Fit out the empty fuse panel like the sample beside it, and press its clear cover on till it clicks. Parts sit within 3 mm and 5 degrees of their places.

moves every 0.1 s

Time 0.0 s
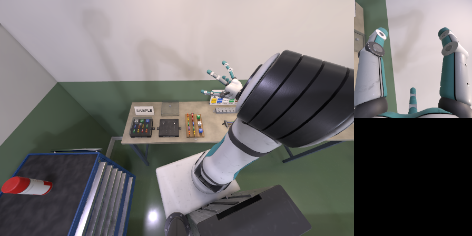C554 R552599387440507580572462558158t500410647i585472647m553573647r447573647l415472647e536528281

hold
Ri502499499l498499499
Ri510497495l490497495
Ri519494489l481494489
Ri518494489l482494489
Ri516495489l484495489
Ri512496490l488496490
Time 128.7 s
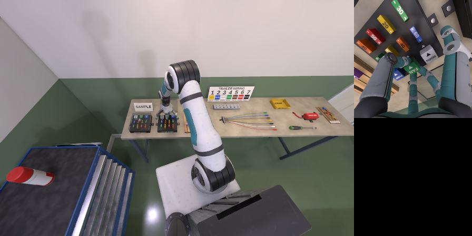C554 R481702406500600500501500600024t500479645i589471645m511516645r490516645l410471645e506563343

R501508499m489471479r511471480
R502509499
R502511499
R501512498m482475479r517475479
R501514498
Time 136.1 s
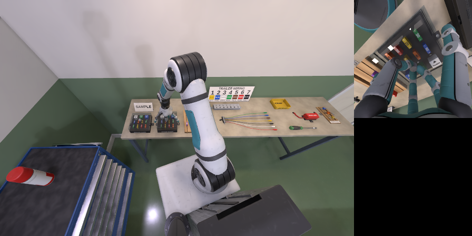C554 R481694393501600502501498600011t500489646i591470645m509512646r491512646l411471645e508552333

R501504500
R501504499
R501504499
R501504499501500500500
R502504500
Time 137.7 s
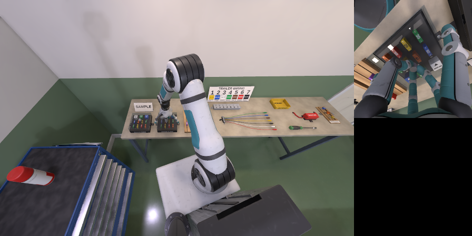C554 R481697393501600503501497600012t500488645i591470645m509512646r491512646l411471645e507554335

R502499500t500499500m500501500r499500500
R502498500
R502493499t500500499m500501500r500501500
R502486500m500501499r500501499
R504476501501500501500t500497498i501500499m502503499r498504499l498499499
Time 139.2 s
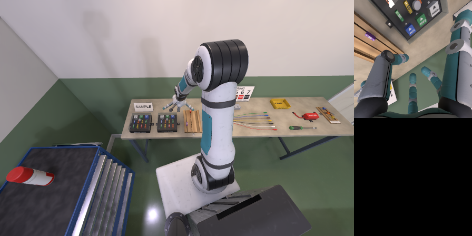C554 R504671408493592539503462592043t500471647i610464632m517524647r483524647l387463629e524538317

R504499500501500500500
hold
hold
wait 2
R500500499
hold
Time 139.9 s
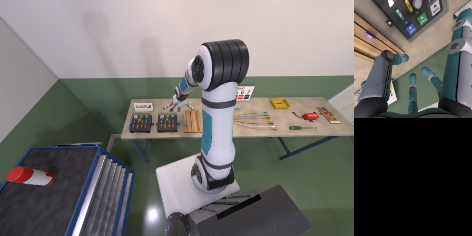C554 R504671408493592539503461592043t500471647i611464631m517524647r483524647l387463629e524538317

hold
hold
hold
hold
hold
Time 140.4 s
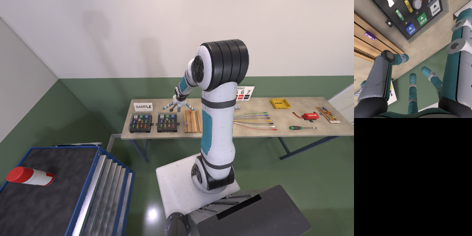C554 R504671408493592539503461592043t500471647i611464631m517524647r483524647l387463629e524538317

hold
hold
hold
hold
hold
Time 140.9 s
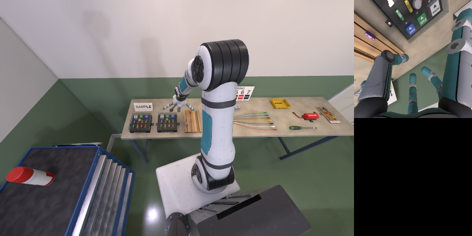C554 R504671408493592539503461592043t500471647i611464631m517524647r483524647l387463629e524538317

done
